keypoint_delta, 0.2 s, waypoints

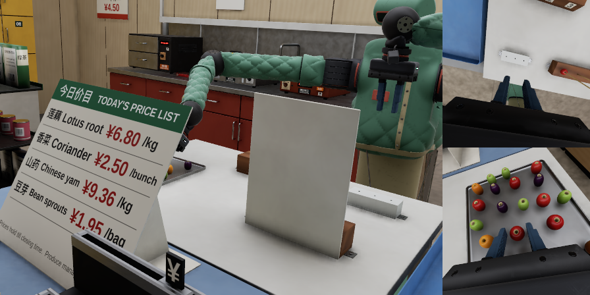R -194 449 1331, -49 71 -51, -72 0 69, 41. L 447 187 1101, 0 100 0, -78 0 63, 28. Base. Camera 476, 1 28 96, 100 -5 0

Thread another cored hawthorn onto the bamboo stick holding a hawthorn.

R500504501 L500499500501501500501500500 B500500500
